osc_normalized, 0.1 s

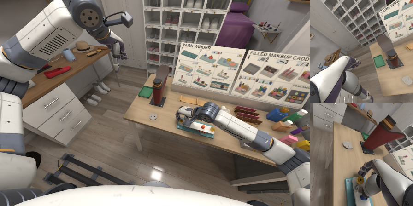R 495 -137 48, 0 1 -100, 80 60 1, 32, tips 15 23 124, 24 70 125, 7 71 125, -10 41 60, -22 40 55. L 565 191 385, 0 0 -100, -100 0 0, 96, tips 15 12 123, 21 -106 124, 4 -106 125, -13 -107 122, -28 -104 102. Base. Camera 128 6 612, 67 5 -74, 7 -100 0

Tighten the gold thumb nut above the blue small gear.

[0.013, -0.024, 0.050, -0.014, -0.001, -0.056, 0.20, 0.000, 0.000, 0.000, 0.000, 0.000, 0.000, 0.004, -0.007, 0.004, 0.000, -0.002, 0.006, 0.007, -0.009, 0.019, 0.000, 0.000, 0.000, 0.000, 0.000, 0.000, -1.00, 0.000, 0.000, 0.000, 0.000, 0.000, 0.000, 0.000, 0.000, 0.000, 0.000, 0.000, 0.000, 0.000, 0.000, 0.000, 0.000, 0.000, 0.000]
